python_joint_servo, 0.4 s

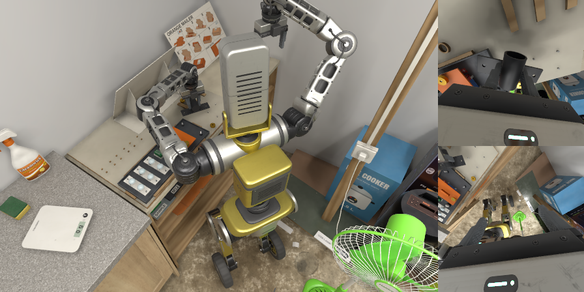R joints 164 43 -122 89 -39 115 -137, 317 -250 438, 0 0 -100, 0 -100 0, 110. L joints 99 11 -100 70 -80 85 55, 514 26 107, 1 0 -100, -6 -100 0, 39. Torso joints 378. Base. Camera -504 320 1088, 58 -23 -78, -43 -90 -6
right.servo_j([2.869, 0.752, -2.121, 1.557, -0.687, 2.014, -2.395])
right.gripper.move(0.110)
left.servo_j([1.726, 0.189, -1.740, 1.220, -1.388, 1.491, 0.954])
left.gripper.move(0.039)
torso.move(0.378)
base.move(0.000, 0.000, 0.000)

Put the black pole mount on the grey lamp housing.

left.servo_j([1.735, 0.398, -1.704, 1.580, -1.427, 1.499, 0.382])
left.gripper.move(0.029)
